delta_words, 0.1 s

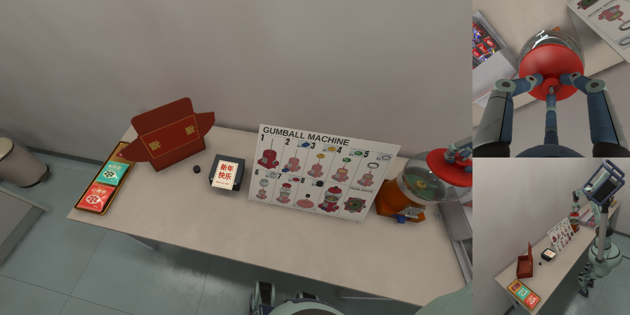R 604 448 293, 0 100 0, -29 0 96, 33, tips 0 -24 146, 21 12 146, -21 12 146. Base. Camera 736, 0 83 56, 100 0 0

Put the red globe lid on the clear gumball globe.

R open 6t500497500i503501500m498502500 B500500500
